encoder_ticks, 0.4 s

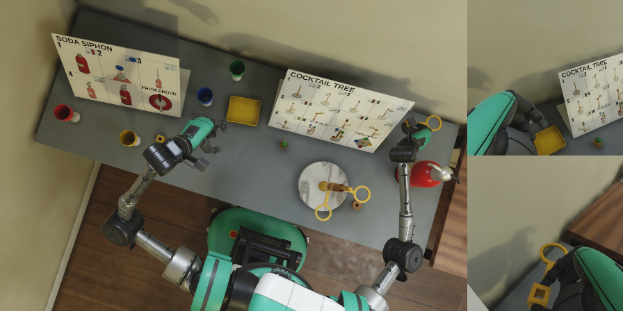R joints 72 34 -50 70 19 -80 106, 735 -314 125, 49 16 -86, 31 -95 0, 10, tips 15 30 124, 16 66 125, 6 45 63, -10 42 56, -22 42 51. L joints 94 77 -41 102 105 -88 40, 460 301 403, -1 -50 -86, -100 1 1, 25, tips 14 -19 124, 15 -75 125, 7 -44 75, -10 -40 66, -22 -39 59. Torso joints 222. Base. Camera 368 242 1414, 6 1 -100, 29 -96 1
2870,2432,1475,2846,2268,1136,3255,10,15,30,124,16,66,125,6,45,63,-10,42,56,-22,42,51,3122,2924,1580,3212,3237,1050,2507,25,14,-19,124,15,-75,125,7,-44,75,-10,-40,66,-22,-39,59,222,0,0,2048

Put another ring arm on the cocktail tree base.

2965,2449,1518,2869,2363,1098,3093,0,17,46,119,18,49,120,6,45,63,-10,43,55,-22,42,51,3122,2924,1580,3213,3237,1050,2508,26,15,-19,124,15,-75,125,7,-44,75,-10,-40,66,-21,-39,59,221,0,0,2048
